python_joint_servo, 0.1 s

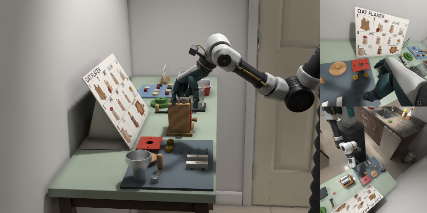R joints 16 17 110 2 -94 58, 498 -339 167, 18 27 -95, 63 -77 -10, 56, tips 15 -2 125, 15 95 125, 6 44 74, -10 40 66, -21 39 59. Torso joints 444. Base. Camera 728 986 609, -10 -94 -32, -99 12 -4
arm.servo_j([0.278, 0.302, 1.928, 0.037, -1.642, 1.015])
arm.gripper.move(0.056)
arm.move_thumb(0.015, -0.002, 0.125)
arm.move_index(0.015, 0.095, 0.125)
arm.move_middle(0.006, 0.044, 0.074)
arm.move_ring(-0.010, 0.040, 0.066)
arm.move_little(-0.021, 0.039, 0.059)
torso.move(0.444)
base.move(0.000, 0.000, 0.000)

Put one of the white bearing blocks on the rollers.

arm.servo_j([0.188, 0.303, 1.993, 0.147, -1.528, 0.940])
arm.gripper.move(0.057)
arm.move_thumb(0.015, -0.002, 0.124)
arm.move_index(0.015, 0.096, 0.125)
arm.move_ring(-0.010, 0.040, 0.065)
